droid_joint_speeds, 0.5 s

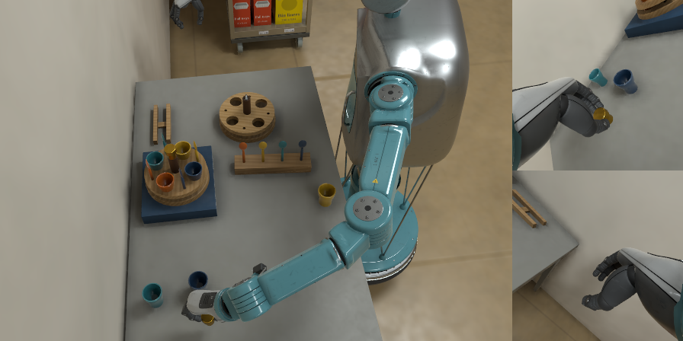R joints 87 38 -67 70 69 -65 10, 673 -255 137, -1 0 -100, 95 32 -1, 44, tips 15 17 125, 21 76 126, 5 76 125. L joints 86 85 -88 53 123 -53 -49, 447 685 73, 0 0 -100, -99 10 0, 23, tips 15 -29 124, 21 -66 125, 3 -67 125. Torso joints 275. Base. Camera 273 1056 1170, 9 -58 -81, -99 -12 -2

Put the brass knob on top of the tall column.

[0.00, 0.00, 0.00, 0.00, 0.00, 0.00, 0.00, 0.53, 0.000, 0.000, 0.000, 0.000, 0.000, 0.000, 0.000, 0.000, 0.000, 0.14, 0.34, 0.26, 1.10, -0.72, -0.09, 1.05, 0.92, 0.000, 0.000, 0.000, 0.000, 0.000, 0.000, 0.000, 0.000, 0.000, 0.000, 0.000, 0.000, 0.000]
